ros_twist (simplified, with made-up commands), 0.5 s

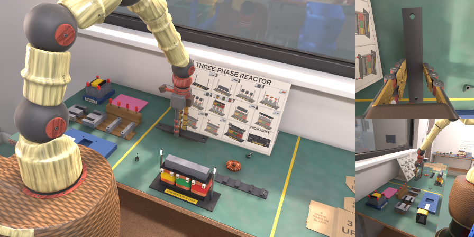R 570 -130 76, 2 0 -100, -100 -6 -2, 37. Base. Camera -444 -601 878, 75 35 -56, 46 -89 6

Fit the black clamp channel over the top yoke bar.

twist: {linear: {x: -0.174, y: -0.102, z: 0.104}, angular: {x: 0.00, y: 0.00, z: 0.00}}
gripper: {position: 0.000}
cmd_vel: {linear: {x: 0.000, y: 0.000}, angular: {z: 0.000}}
